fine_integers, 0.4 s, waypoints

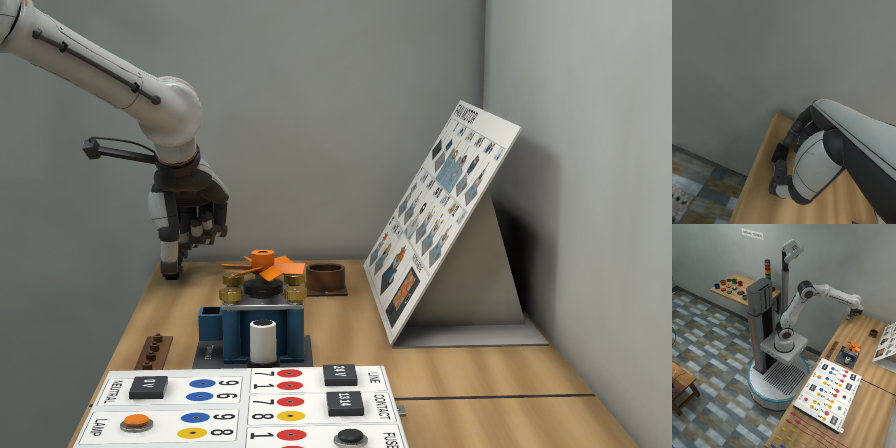R 370 540 10, 0 0 -100, -1 100 0, 17, tips 24 38 155, 24 91 157, 9 62 102, -14 57 91, -30 56 82. Base. Camera 672 -1046 390, -4 98 -19, 100 4 0
36990,53988,953,129,-31375,-25,1678,2409,3832,15471,2444,9100,15668,858,6179,10181,-1375,5711,9102,-3008,5589,8203,0,0,0

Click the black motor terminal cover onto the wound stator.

36961,54013,1277,129,-31375,-25,172,2609,5532,14871,2744,7600,14968,960,6144,9506,-1365,5791,8459,-2971,5755,7662,1,-8,0
